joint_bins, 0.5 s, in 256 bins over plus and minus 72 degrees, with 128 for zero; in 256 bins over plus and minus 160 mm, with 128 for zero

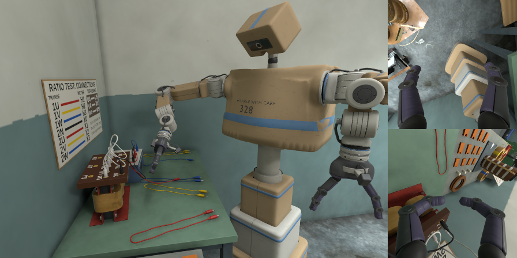R joints 75 68 -101 123 -16 -30 60, 459 -250 186, 68 38 -63, 24 70 67, 25, tips 0 -21 130, 0 21 130. L joints 101 61 -102 142 -84 1 -71, 251 331 182, 0 0 -100, 47 -88 0, 126, tips 0 75 146, 0 -74 147. Torso joints 532. Base. Camera 880 400 531, -69 -69 -23, -70 71 -3

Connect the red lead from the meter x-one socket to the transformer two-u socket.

128 129 128 128 127 131 122 51 128 128 128 128 128 128 128 128 128 128 128 128 128 255 128 128 128 128 128 128 128 128 128 128
